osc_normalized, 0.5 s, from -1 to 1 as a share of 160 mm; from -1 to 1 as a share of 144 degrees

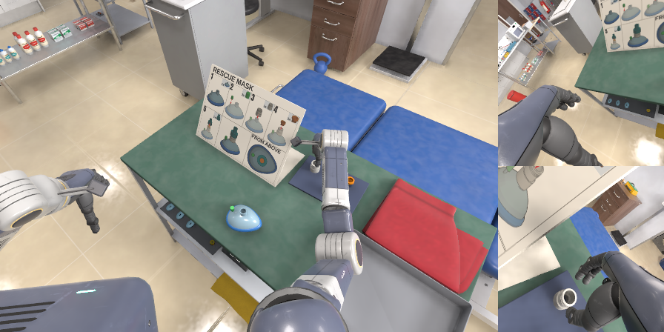R 661 -469 78, 0 0 -100, 96 -27 0, 45, tips 15 17 124, 24 77 125, 7 77 125, -10 41 66, -22 39 59. L 431 144 331, 0 0 -100, -100 0 0, 96, tips 15 12 123, 21 -106 124, 4 -106 125, -13 -107 122, -28 -104 102. Base. Camera 42 -163 888, 61 -6 -79, -16 -99 -5

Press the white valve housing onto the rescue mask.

[-0.006, -0.002, -0.176, 0.000, 0.000, -0.013, 0.06, 0.000, 0.000, 0.000, 0.000, 0.000, 0.000, 0.000, 0.000, 0.000, 0.000, 0.000, 0.000, 0.000, 0.000, 0.000, 0.000, 0.000, 0.000, 0.000, 0.000, 0.000, -1.00, 0.000, 0.000, 0.000, 0.000, 0.000, 0.000, 0.000, 0.000, 0.000, 0.000, 0.000, 0.000, 0.000, 0.000, 0.000, 0.000, 0.000, 0.000]
